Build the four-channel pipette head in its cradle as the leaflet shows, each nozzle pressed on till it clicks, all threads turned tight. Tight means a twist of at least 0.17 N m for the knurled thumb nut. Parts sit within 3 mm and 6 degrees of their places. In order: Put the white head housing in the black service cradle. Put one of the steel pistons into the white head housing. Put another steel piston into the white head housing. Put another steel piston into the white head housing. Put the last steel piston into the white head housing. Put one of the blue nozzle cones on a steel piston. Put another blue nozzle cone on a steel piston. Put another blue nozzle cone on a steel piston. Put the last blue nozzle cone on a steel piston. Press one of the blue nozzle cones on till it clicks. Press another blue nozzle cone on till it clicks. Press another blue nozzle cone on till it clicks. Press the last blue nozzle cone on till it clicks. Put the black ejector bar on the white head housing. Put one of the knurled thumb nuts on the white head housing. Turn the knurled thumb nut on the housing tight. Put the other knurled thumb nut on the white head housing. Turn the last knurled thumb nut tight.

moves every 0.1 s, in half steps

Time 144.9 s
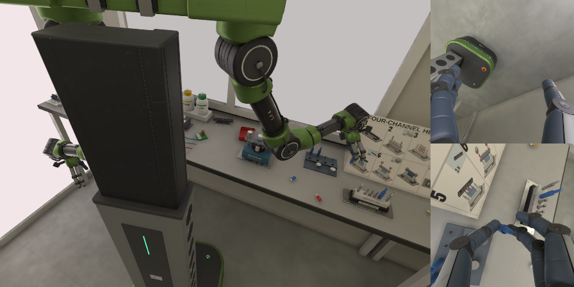C539 R669666442540586470494469405016t500488645i512530646m488513648e565624411 L337724457523597492470515594126t500575645i512426647m488426647e405637416

R535468382497516500500
R535468382496516502500
R535466382496516502500
R537470383496516502500
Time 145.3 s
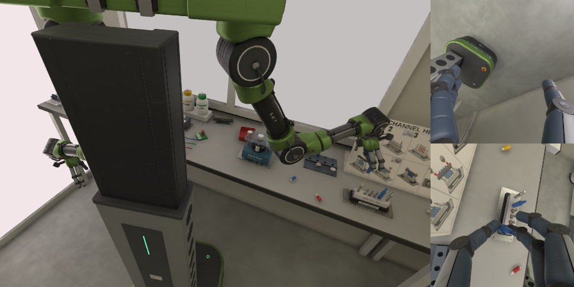C539 R675661422536586464485468407016t500488645i512530646m488513648e569623405 L337724457523597492470515594126t500575645i512426647m488426647e405637416

R534492391497516500500
R528520404497514500500
R519542434
R509546464
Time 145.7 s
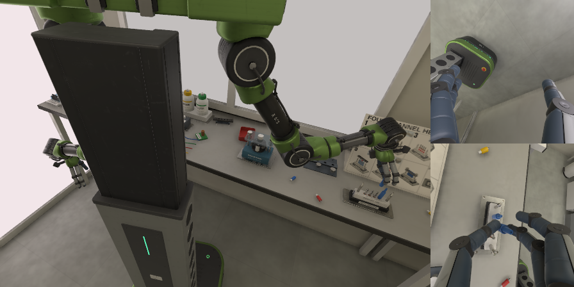C539 R680664406533586460478466408016t500488645i512530646m488513648e573621400 L337724457523597492470515594126t500575645i512426647m488426647e405637416

R501534488
hold
hold
hold
hold
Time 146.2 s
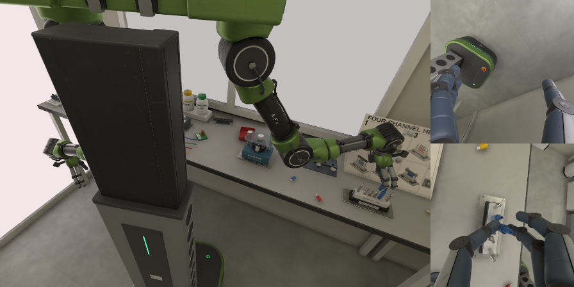C539 R680668406533586460478466409016t500488645i512530646m488513648e572621399 L337724457523597492470515594126t500575645i512426647m488426647e405637416

hold
R497498498
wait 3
R500506500499500502500
R500516500499500504500
R500524500
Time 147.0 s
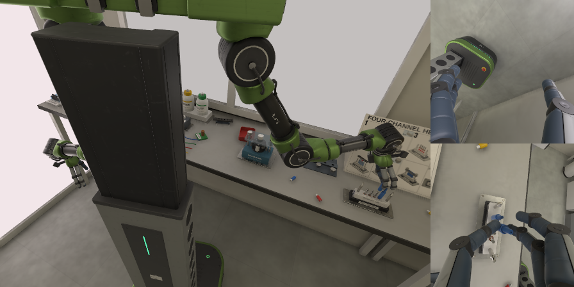C539 R680669406532586460478465409016t500488645i512530646m488513648e573621400 L337724457523597492470515594126t500575645i512426647m488426647e405637416

R500528500
R498532499
R498536499
R497540498
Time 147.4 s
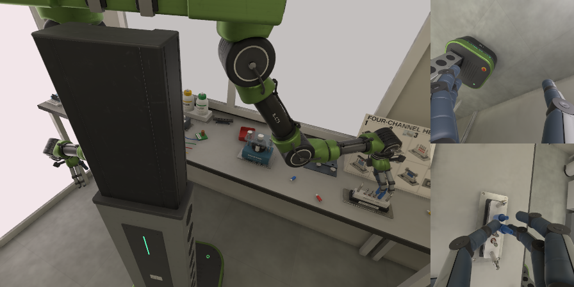C539 R680675406531586460479465409016t500488645i512530646m488513648e573621400 L337724457523597492470515594126t500575645i512426647m488426647e405637416

R498538499
R498526499
hold
hold
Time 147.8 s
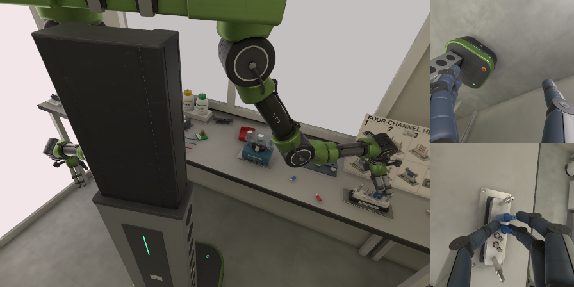C539 R680680406532586460479465409015t500489645i512530646m488513648e573621400 L337724457523597492470515594126t500575645i512426647m488426647e405637416

hold
Rt500496499m500504500
Rt500497499m500503499
Rt500497499
